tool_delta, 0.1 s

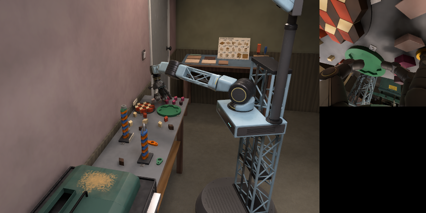R -5 960 2131, 19 87 -46, 50 32 81, 41, tips 0 -33 158, 30 124 157, 0 31 160, -30 125 157. Base. Camera 1017, -1 43 90, 100 2 0

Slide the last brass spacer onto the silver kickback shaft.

R507498497500500500500t500499500i500500501m500500500r500500500 B500500500
